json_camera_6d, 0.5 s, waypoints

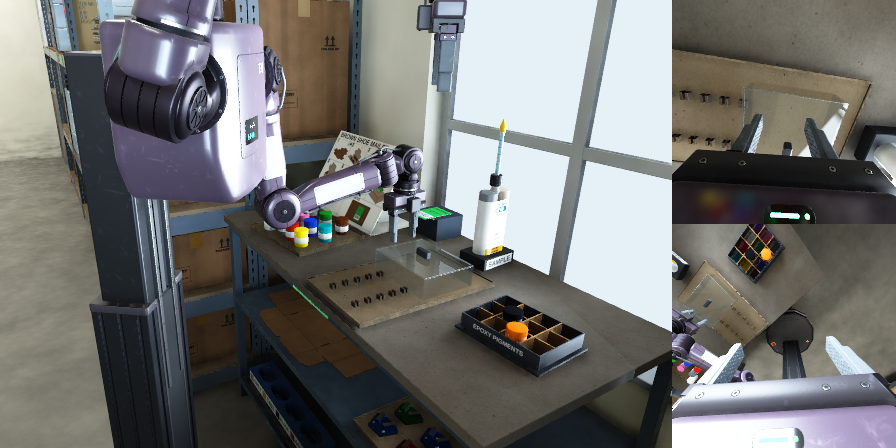R 171 -234 830, -2 94 35, -11 34 -93, 110. L 180 29 1368, -1 94 35, 83 -19 53, 56. Base. Camera 608, 1 -94 -35
{"right": {"position": [0.171, -0.234, 0.830], "rotation": [0.994, 0.054, -0.099, -0.111, 0.342, -0.933], "gripper": 0.110}, "left": {"position": [0.180, 0.029, 1.368], "rotation": [-0.560, -0.292, 0.775, 0.828, -0.187, 0.528], "gripper": 0.056}, "base": [0.000, 0.000, 0.000]}

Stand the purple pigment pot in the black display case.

{"right": {"position": [0.171, -0.234, 0.830], "rotation": [0.994, 0.053, -0.099, -0.112, 0.343, -0.933], "gripper": 0.110}, "left": {"position": [0.073, -0.029, 1.523], "rotation": [-0.840, -0.206, 0.502, 0.542, -0.282, 0.792], "gripper": 0.056}, "base": [0.000, 0.000, 0.000]}
